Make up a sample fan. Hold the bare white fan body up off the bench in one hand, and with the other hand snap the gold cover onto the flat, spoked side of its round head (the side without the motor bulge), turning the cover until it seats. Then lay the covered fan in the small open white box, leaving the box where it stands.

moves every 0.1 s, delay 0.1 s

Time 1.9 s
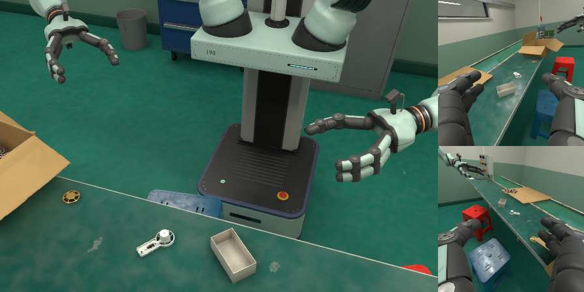C541 R413630476553536423419494441119t500427677i515568678m485568678e419537571 L554633402405522476477510597119t500574677i515432678m485432678e637552476

R502525450511495514500t500507500i500489500m500489500 L440511492501496491500t500493500i500511500m500511500
R502526450511494515500t500508500i500489500m500489500 L440511492501497491500t500492500i500511500m500511500
R502528451512494516500t500509500i500489500m500489500 L441512492501497491500t500492500i500511500m500511500
R501529452513493517500t500509500i500489499m500489499 L441515492501496490500t500491500i500512500m500512500
R500530453514493518500t500509500i500488493m500488493 L441515492500495490500t500491500i500512500m500512500
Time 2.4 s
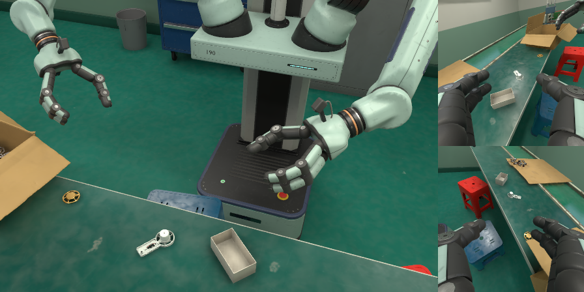C541 R414645450549563440430488430092t500438677i515552678m485552678e422543549 L521640397411537472474511596091t500562677i515448678m485448678e618551470

R498533454515492519500t500509500i500488488m500488488 L441516492500495489500t500491500i500512500m500512500
R498535457515491520500t500509500i500489485m500489485 L442519492501496488500t500491500i500512500m500512500
R496535462515491521500t500509497i500496493m500496493 L445520492501495488500t500491500i500512500m500512500
R495533468515492521500t500510491i500497494m500497494 L448521493501495487500t500490500i500512500m500512500
R495528477513493518500t500511487 L456521494501495488500t500489500i500506500m500506500
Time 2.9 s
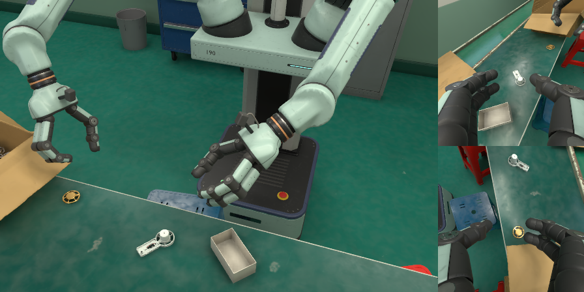C541 R413663428530590468447487416061t500452675i515536663m485536663e435558519 L491651393423554467470515594059t500548677i515466678m485466678e592554466

R495524485511494515500t500510487i500499499m500499499e519532471 L464520494500495489500t500489500i500505500m500505500
R494522489510494514500t500510497i500495498m500495498e513532478 L470520495500495489500t500489500
R495520491510494513500t500499500i500500499m500500499e512533481 L473520496501496488500
R495519494509495512500t500499497i500501500m500501500 L477523496501496488500t500494498i500505498m500505498
R494518496508496511500t500498496 L481523497500495488500t500498500i500500499m500500499
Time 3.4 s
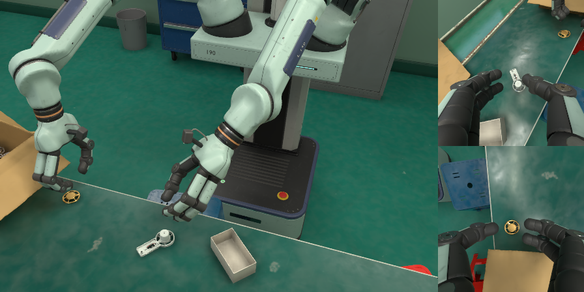C541 R410676421508599489461493408046t500464664i515533660m485533660e445577503 L474663391439570463467519592038t500533677i515473678m485473678e561559472

R494516498506496508500 L487522498500496491500t500499500e456520519
R494516500503498504500t500500499 L492519499500497494500t500494499i500503500m500503500e477517508
R495511501 L498514499t500488496i500508498m500508498e491511501
R498504500 Lt500488496i500509498m500509498
Lt500502501i500496501m500496501
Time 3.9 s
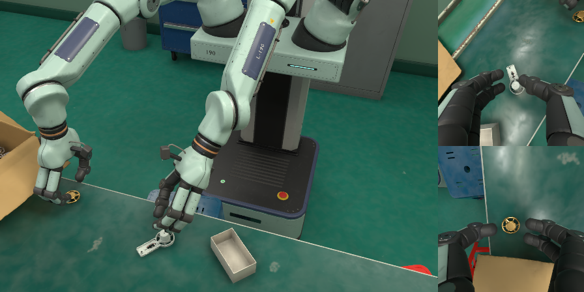C541 R406683421498600496465496406049t500463660i515535661m485535661e449589499 L469673390449577461465523591022t500524674i515479676m485479676e541568479

Lt500507503
hold
R500501501
R499504501
R499505501501500500500
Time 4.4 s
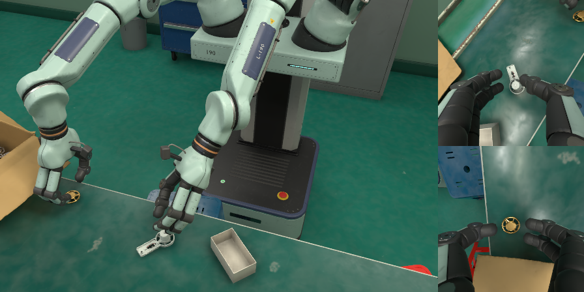C541 R406684421498600496465496406049t500464660i515535661m485535661e448589499 L469673390449577461465523591032t500529677i515473678m485473678e541568479

R499506501
R499505501
R498505501
R498505501 L500500500
R499505500
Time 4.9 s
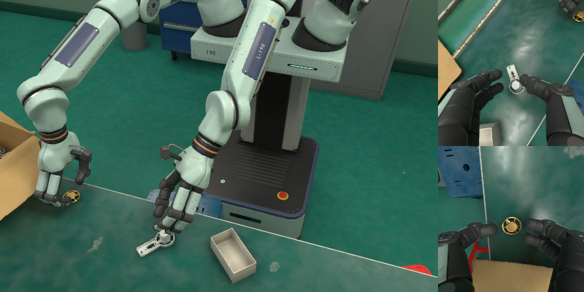C541 R406687422498600497465496406049t500464660i515535661m485535661e448592499 L469673390449577461465523591033t500529677i515473678m485473678e541568479

R500505500
R500506501
R499506501
R500506500
R500505500
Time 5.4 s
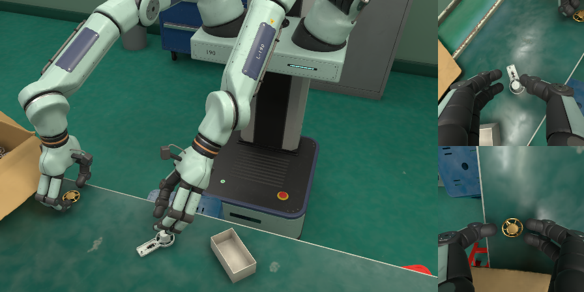C541 R405690422498600497465497406049t500464660i515535661m485535661e447595499 L469673390449577461465523591033t500529677i515473678m485473678e541568479

R500505500
R500505500
R500506500
R500499500
hold
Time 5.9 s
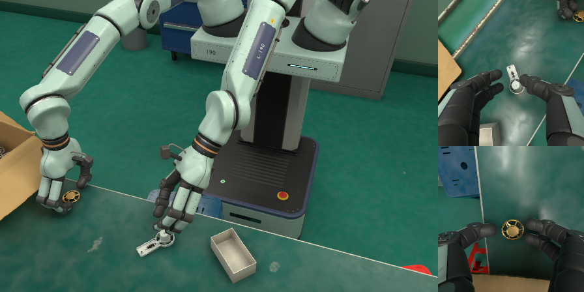C541 R405692422498600497465497406049t500464659i515535661m485535661e447597499 L469673390449577461465523591033t500529677i515473678m485473678e541568479

hold
hold
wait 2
R500500499t500503499i500497499m500497499
Rt500505499i500495499m500495499
R500500500
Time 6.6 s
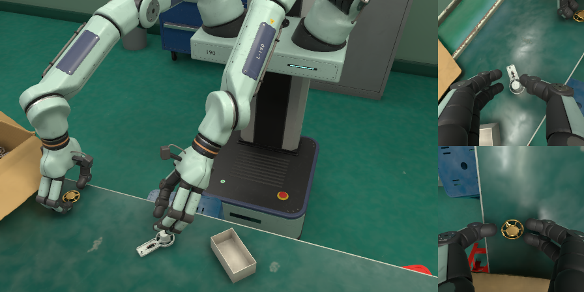C541 R405692422498600497465496406048t500464659i515535661m485535661e447596499 L469673390449577461465523591033t500529677i515473678m485473678e541568479

Ri500496500m500496500
Rt500504500i500495500m500495500
Rt500505500i500495500m500495500
Ri500495500m500495500
Rt500499500i500498500m500499500
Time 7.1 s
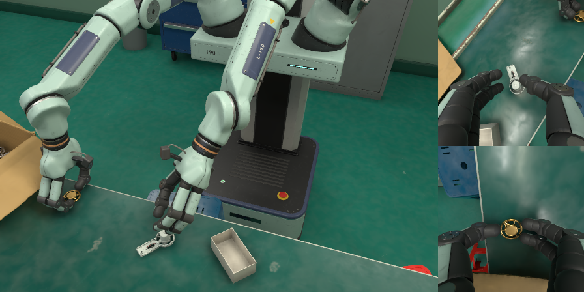C541 R405692422498600497465496406034t500471659i515527660m485527660e447596499 L469673390449577461465523591033t500529677i515473678m485473678e541568479

Rt500500499i500499499m500499499
Rm500499499
Rt500502499i500498499m500498499
hold
hold
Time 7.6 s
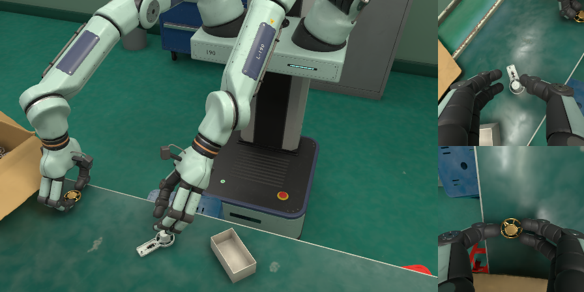C541 R405692422498600497465496406033t500470658i515526660m485526660e447596499 L469673390449577461465523591033t500529677i515473678m485473678e541568479

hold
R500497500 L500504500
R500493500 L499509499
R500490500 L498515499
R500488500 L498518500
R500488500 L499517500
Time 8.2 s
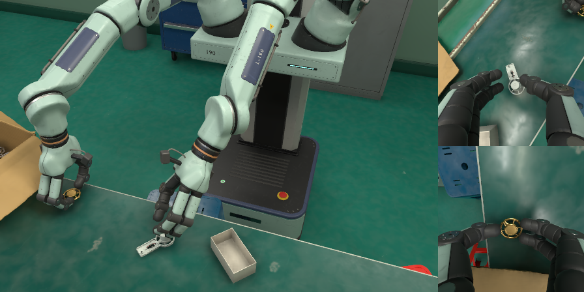C541 R405689422498600497465496406033t500470658i515526660m485526660e448594499 L469677390449577461465523591033t500529677i515473678m485473678e541571478

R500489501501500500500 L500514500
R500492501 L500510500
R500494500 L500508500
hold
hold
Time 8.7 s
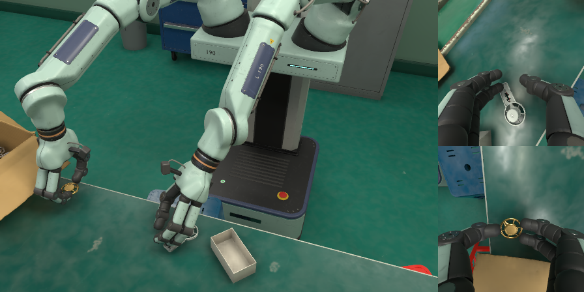C541 R405684422498600497465497406033t500470658i515526660m485526660e448592499 L468684390449577461465523591033t500529677i515473678m485473678e542576475

hold
hold
L502492501
L505484502
L515478505
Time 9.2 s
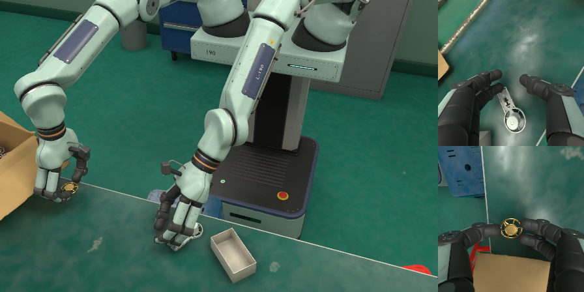C541 R405684422498600497465497406033t500470658i515526660m485526660e448592499 L469683390449577461465523591033t500529677i515473678m485473678e542575475

L524479509
L532489510
L533502511
L525514509
L514520505500501500500
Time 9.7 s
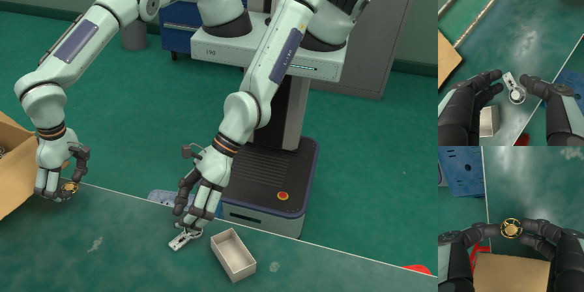C541 R405684422498600498465497406033t500470658i515526660m485526660e448592499 L483677395449576460464523590033t500529677i515473678m485473678e563563468

L506519502
L502514501
L500507501
hold
L500500500
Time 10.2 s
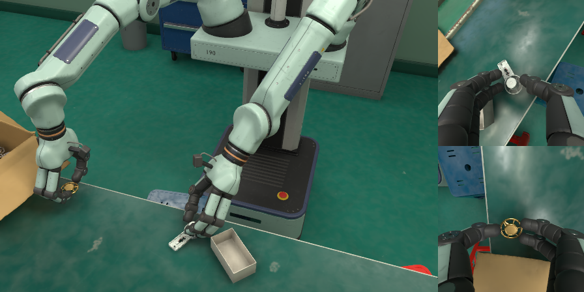C541 R405684422498600497465497406033t500470658i515526660m485526660e448592499 L485684396449577461465524591033t500529677i515473678m485473678e569569464

hold
Lt500498500i500501500m500501500
Lt500495500i500504500m500504500
hold
Lt500495500i500504500m500504500
Lt500495500i500504500m500504500
Lt500495500i500504500m500504500
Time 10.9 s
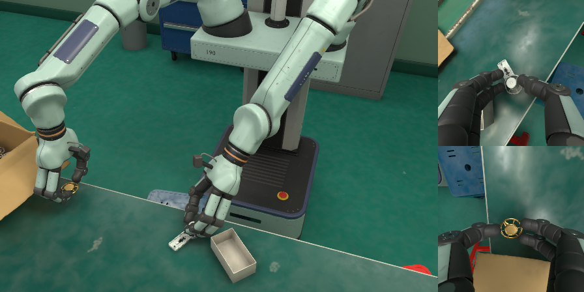C541 R405684422498600497465497406033t500470658i515526660m485526660e448592499 L485684396449576461465523591024t500524677i515477678m485477678e569569464

Lt500495500i500504500m500504500
Lt500495500i500504500m500504500
Lt500500499i500504500m500499500
Lt500501500i500504500
Li500505500m500500499
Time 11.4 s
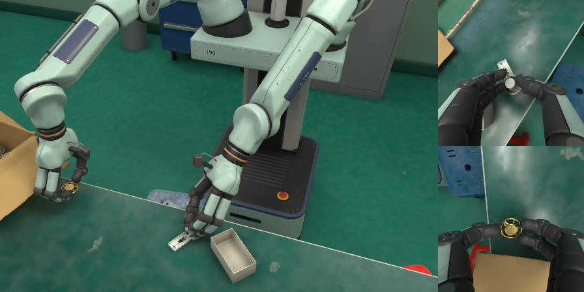C541 R405684422498600497465497406033t500470658i515526660m485526660e448592499 L485684396449576461465523591015t500519677i515482678m485480678e569569464

Lm500501500
Li500505500m500500501
Li500505500m500499500
Li500505500
Lt500499500i500501500m500501500
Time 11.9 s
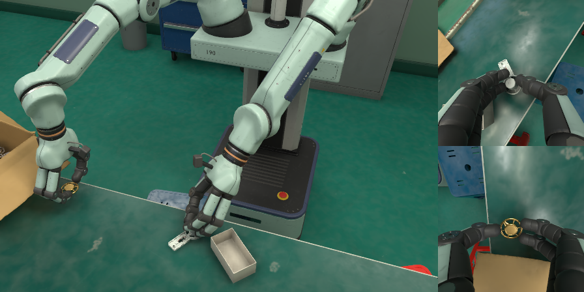C541 R405684422498600497465497406033t500470658i515526660m485526660e448592499 L485684396449576461465523591013t500520677i515489678m485479678e569569464

Lt500488495i500507496m500510497
Lt500498500i500501500m500501500
Lt500497499i500501500m500503499
Lt500486494i500507497m500512496
Lt500475488i500517492m500520492
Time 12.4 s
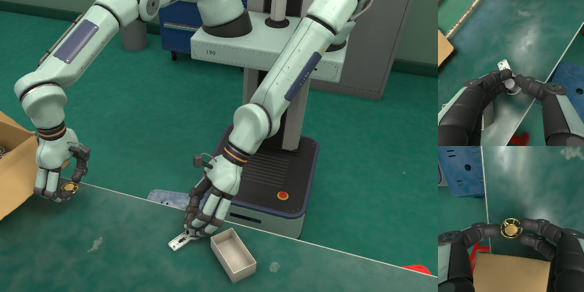C541 R405684422498600497465497406033t500470658i515526660m485526660e448592499 L485684396449576461465523591009t500519677i515493677m485479678e569569464

Lt500471485i500519490m500524490
Li500513493m500525489
Lt500476488m500527489
hold
Rt500503499i500499500m500498500 Lt500477488
hold
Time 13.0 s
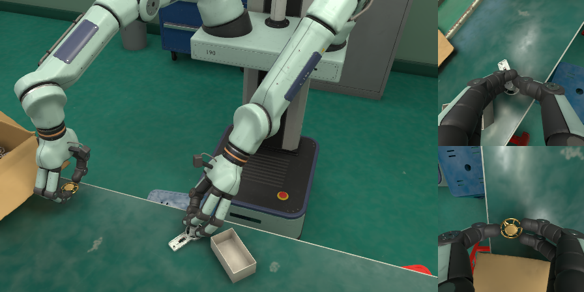C541 R405684422498600497465497406033t500470658i515526660m485526660e448592499 L485684396449576461465523591000t500513675i515503672m485479678e569569464

R501498500 L500499500
R505488500499499501500 L500496500
R508479499498498501500 L500492500
R509481499496496503500 L501489500502499501500i500510495m500528488
R507490500494494505500 L502490498503498501500
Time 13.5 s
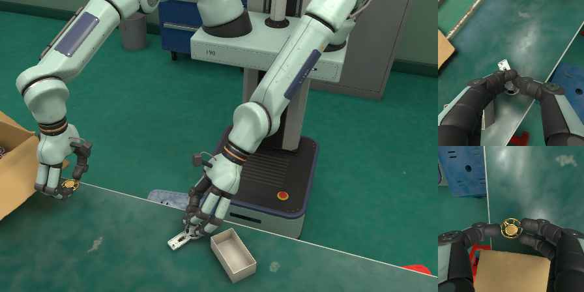C541 R407679421497600496467495406033t500471658i515526660m485526661e449585499 L485683396449576461465523591000t500513675i515503672m485479678e569567465

R507494500492492506500 L501490498504498501500
R507493500492492507500 L501489498504498501500
R507492500492491507500 L501488498504498501500
R509492500490490508500 L502488498506497502500
R512491499488488509500 L503487497508496503500
